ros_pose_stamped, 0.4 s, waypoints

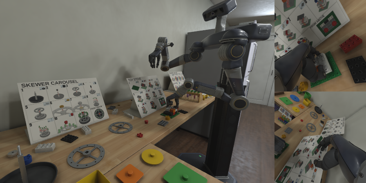R 453 -95 353, 0 -1 -100, 68 74 -1, 38, tips 15 20 125, 24 73 126, 6 73 126, -10 40 66, -22 39 59. L 331 22 40, 0 0 -100, -74 67 0, 23, tips 16 -27 102, 16 -86 128, 6 -44 66, -10 -42 59, -22 -41 53. Base. Camera 634 961 373, -4 -98 -21, -100 3 2
right_pose: {position: {x: 0.4534, y: -0.0953, z: 0.3531}, orientation: {x: 0.363, y: 0.932, z: -0.003, w: 0.001}}
right_gripper: {position: 0.0380}
right_thumb: {thumb_x: 0.0147, thumb_y: 0.0202, thumb_z: 0.1245}
right_index: {index_x: 0.0238, index_y: 0.0734, index_z: 0.1256}
right_middle: {middle_x: 0.0062, middle_y: 0.0730, middle_z: 0.1255}
right_ring: {ring_x: -0.0102, ring_y: 0.0400, ring_z: 0.0658}
right_little: {little_x: -0.0216, little_y: 0.0387, little_z: 0.0592}
left_pose: {position: {x: 0.3306, y: 0.0225, z: 0.0403}, orientation: {x: 0.407, y: -0.913, z: -0.001, w: 0.001}}
left_gripper: {position: 0.0232}
left_thumb: {thumb_x: 0.0161, thumb_y: -0.0267, thumb_z: 0.1020}
left_index: {index_x: 0.0156, index_y: -0.0857, index_z: 0.1284}
left_middle: {middle_x: 0.0063, middle_y: -0.0441, middle_z: 0.0657}
left_ring: {ring_x: -0.0101, ring_y: -0.0416, ring_z: 0.0590}
left_little: {little_x: -0.0216, little_y: -0.0407, little_z: 0.0532}
base: {forward: 0.0000, left: 0.0000, turn_left: 0.000}

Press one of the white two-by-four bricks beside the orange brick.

right_pose: {position: {x: 0.4550, y: -0.0958, z: 0.3527}, orientation: {x: 0.363, y: 0.932, z: -0.004, w: 0.000}}
right_gripper: {position: 0.0381}
right_thumb: {thumb_x: 0.0147, thumb_y: 0.0203, thumb_z: 0.1245}
right_index: {index_x: 0.0238, index_y: 0.0733, index_z: 0.1256}
right_middle: {middle_x: 0.0061, middle_y: 0.0730, middle_z: 0.1255}
right_ring: {ring_x: -0.0103, ring_y: 0.0408, ring_z: 0.0649}
right_little: {little_x: -0.0209, little_y: 0.0388, little_z: 0.0584}
left_pose: {position: {x: 0.3301, y: 0.0228, z: 0.0303}, orientation: {x: 0.406, y: -0.914, z: -0.002, w: 0.004}}
left_gripper: {position: 0.0187}
left_thumb: {thumb_x: 0.0174, thumb_y: -0.0279, thumb_z: 0.1048}
left_index: {index_x: 0.0157, index_y: -0.0832, index_z: 0.1277}
left_middle: {middle_x: 0.0063, middle_y: -0.0440, middle_z: 0.0648}
left_ring: {ring_x: -0.0101, ring_y: -0.0426, ring_z: 0.0570}
left_little: {little_x: -0.0216, little_y: -0.0407, little_z: 0.0523}
base: {forward: 0.0002, left: -0.0001, turn_left: 0.000}
